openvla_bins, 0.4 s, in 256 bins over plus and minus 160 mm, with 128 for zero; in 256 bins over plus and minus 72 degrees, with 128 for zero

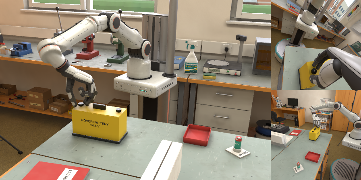R -256 56 1424, -2 95 33, 87 -14 47, 33, tips 21 39 177, 33 94 178, 9 94 178, -14 57 94, -30 55 85. Base. Camera 686, 2 -94 -33

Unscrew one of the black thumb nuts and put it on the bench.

127 128 128 128 128 128 37 128 133 128 128 121 128 128 124 128 128 128 128 128 128 128 128 128 128
